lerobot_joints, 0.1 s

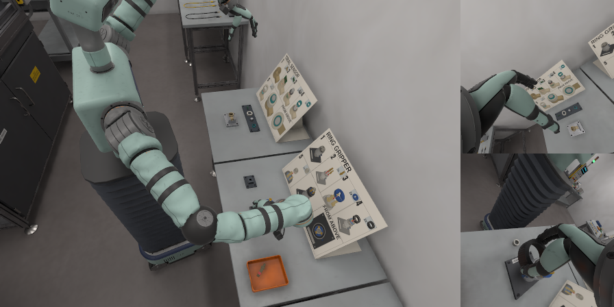R joints 26 75 -38 73 150 -110 -81, 349 -467 151, 0 -1 -100, -36 93 -1, 52, tips 13 6 104, 17 70 105, 3 71 105. L joints 123 48 -84 93 121 -98 102, 476 38 545, 0 0 -100, -100 0 0, 81, tips 13 10 103, 18 -89 104, 3 -90 105. Torso joints 415. Base. Camera 88 -750 960, 26 57 -78, 92 -39 2
{"right_j1.pos": 26.2, "right_j2.pos": 74.7, "right_j3.pos": -37.5, "right_j4.pos": 72.8, "right_j5.pos": 150.3, "right_j6.pos": -109.7, "right_j7.pos": -80.8, "right_grip.pos": 64, "right_thumb_x.pos": 12.9, "right_thumb_y.pos": 6.1, "right_thumb_z.pos": 104.4, "right_index_x.pos": 17.3, "right_index_y.pos": 69.7, "right_index_z.pos": 105.3, "right_middle_x.pos": 3.5, "right_middle_y.pos": 70.8, "right_middle_z.pos": 105.3, "left_j1.pos": 122.6, "left_j2.pos": 48.4, "left_j3.pos": -83.8, "left_j4.pos": 93.1, "left_j5.pos": 121.1, "left_j6.pos": -97.7, "left_j7.pos": 101.6, "left_grip.pos": 100, "left_thumb_x.pos": 12.7, "left_thumb_y.pos": 10.3, "left_thumb_z.pos": 103.3, "left_index_x.pos": 17.8, "left_index_y.pos": -89.0, "left_index_z.pos": 104.3, "left_middle_x.pos": 3.4, "left_middle_y.pos": -89.5, "left_middle_z.pos": 105.2, "t1.pos": 415.0, "forward.pos": 0.0, "left.pos": 0.0, "turn_left.pos": 0.0}

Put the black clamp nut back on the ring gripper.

{"right_j1.pos": 32.2, "right_j2.pos": 72.2, "right_j3.pos": -40.5, "right_j4.pos": 70.4, "right_j5.pos": 152.3, "right_j6.pos": -118.4, "right_j7.pos": -80.5, "right_grip.pos": 46, "right_thumb_x.pos": 12.8, "right_thumb_y.pos": 17.4, "right_thumb_z.pos": 104.4, "right_index_x.pos": 17.0, "right_index_y.pos": 61.7, "right_index_z.pos": 104.7, "right_middle_x.pos": 3.7, "right_middle_y.pos": 67.1, "right_middle_z.pos": 105.0, "left_j1.pos": 122.6, "left_j2.pos": 48.4, "left_j3.pos": -83.8, "left_j4.pos": 93.1, "left_j5.pos": 121.2, "left_j6.pos": -97.7, "left_j7.pos": 101.6, "left_grip.pos": 100, "left_thumb_x.pos": 12.7, "left_thumb_y.pos": 10.3, "left_thumb_z.pos": 103.3, "left_index_x.pos": 17.8, "left_index_y.pos": -89.0, "left_index_z.pos": 104.3, "left_middle_x.pos": 3.4, "left_middle_y.pos": -89.5, "left_middle_z.pos": 105.2, "t1.pos": 415.0, "forward.pos": 0.1, "left.pos": 0.0, "turn_left.pos": 0.0}
